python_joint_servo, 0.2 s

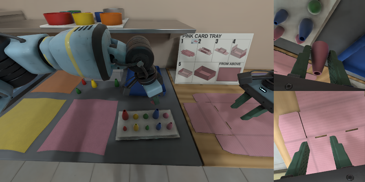R joints 146 75 -99 121 -77 99 -44, 412 -367 112, 1 1 -100, 100 1 1, 38. L joints 136 15 -93 100 -81 68 14, 473 -65 102, 11 -33 -94, 95 31 0, 31. Torso joints 349. Base. Head 2 44. Camera 216 2 393, 72 2 -70, 3 -100 0
right.servo_j([2.545, 1.310, -1.731, 2.107, -1.346, 1.724, -0.777])
right.gripper.move(0.038)
left.servo_j([2.371, 0.256, -1.631, 1.750, -1.412, 1.186, 0.242])
left.gripper.move(0.031)
torso.move(0.349)
base.move(0.000, 0.000, 0.000)
head.move(0.029, 0.770)

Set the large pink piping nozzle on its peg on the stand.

right.servo_j([2.546, 1.311, -1.730, 2.108, -1.345, 1.725, -0.777])
left.servo_j([2.367, 0.194, -1.623, 1.711, -1.373, 1.176, 0.128])
left.gripper.move(0.027)
